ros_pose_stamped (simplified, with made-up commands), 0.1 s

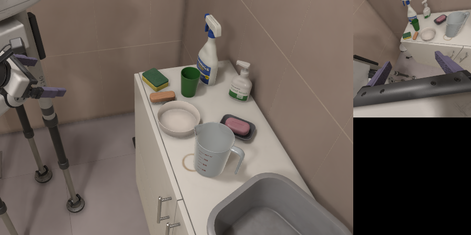R 475 8 381, -4 80 -60, 99 -5 -14, 110. Camera 1128 -309 988, -41 54 -73, 74 67 7
pose: {position: {x: 0.4752, y: 0.0083, z: 0.3811}, orientation: {x: -0.669, y: -0.593, z: -0.278, w: 0.352}}
gripper: {position: 0.1100}

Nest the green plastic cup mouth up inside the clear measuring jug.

idle: true
